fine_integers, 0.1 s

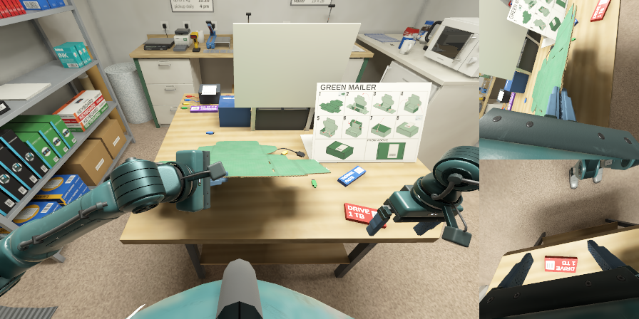R 349 -370 113, 0 0 -100, -1 100 0, 105. L 428 41 212, 63 -49 -60, -70 -1 -72, 3. Base. Head 0 43. Camera 112 0 561, 73 0 -68, 0 -100 0
34864,-37041,11336,-232,31368,40,10533,42814,4063,21191,-16618,20574,-12881,253,0,0,0,-4,7494

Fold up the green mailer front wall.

34862,-37042,11310,-231,31372,34,10533,40718,4064,15195,-16651,20608,-12849,34,-4,9,0,-11,7493
